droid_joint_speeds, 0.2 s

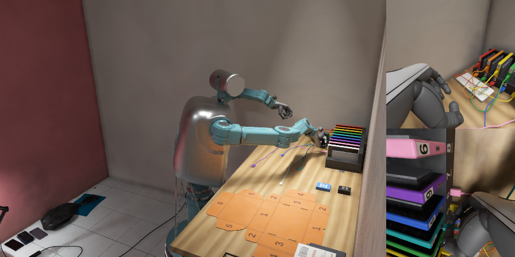R joints 97 -1 -89 54 -135 48 52, 776 63 81, 94 34 -6, -6 0 -100, 1, tips 16 35 106, 19 58 108, 7 44 63. L joints 113 68 -91 126 -130 66 -63, 593 251 159, 38 -49 -79, -79 -61 0, 10, tips 18 -29 106, 17 -65 108, 7 -44 74. Torso joints 154. Base. Camera -28 -1631 804, 1 94 -34, 100 -2 -5

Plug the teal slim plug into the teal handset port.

[0.03, -0.03, 0.19, -0.20, 0.54, 0.03, -0.39, 1.00, 0.000, 0.000, 0.000, 0.000, 0.000, 0.000, 0.000, 0.000, 0.000, 0.00, 0.00, 0.00, 0.00, 0.00, 0.00, 0.00, 0.89, 0.000, 0.000, 0.000, 0.000, 0.000, 0.000, 0.000, 0.000, 0.000, 0.000, 0.000, 0.000, 0.00]
